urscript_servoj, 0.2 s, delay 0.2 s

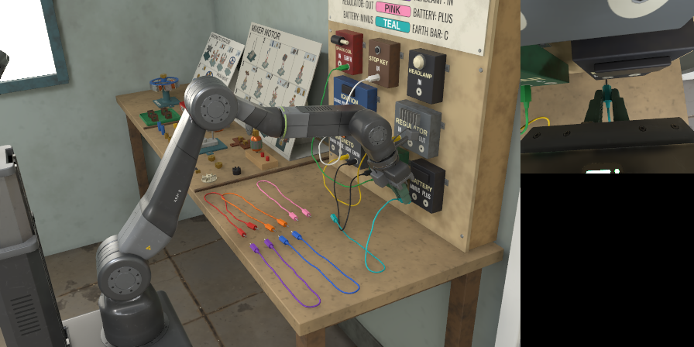R joints 7 41 56 3 56 -8, 744 -141 901, 46 -1 -89, -1 -100 0, 13. Torso joints 261. Base. Camera -46 -1096 1541, 36 83 -42, 91 -42 -6
servoj([0.1247, 0.7134, 0.9841, 0.0584, 0.9698, -0.1326])
rq_move(224)
set_torso([0.261])
set_base([0.000, 0.000, 0.0000])

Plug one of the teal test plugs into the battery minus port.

servoj([0.1303, 0.7118, 0.9815, 0.0732, 0.9594, -0.1419])
rq_move(255)
set_base([0.000, 0.000, -0.0002])
